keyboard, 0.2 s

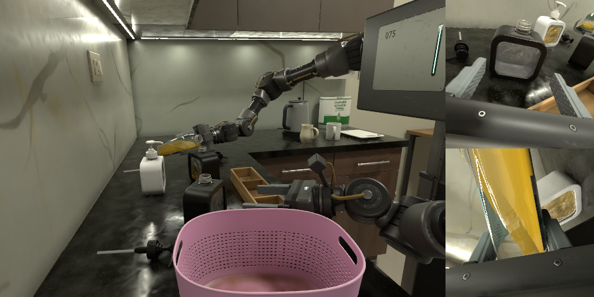R -157 207 892, -83 10 -54, 25 95 -20, 54. L 67 241 504, -90 14 41, 41 0 91, 90. Camera 331, -1 25 97, 100 3 0

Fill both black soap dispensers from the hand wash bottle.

R> d1 r9 s1 x10
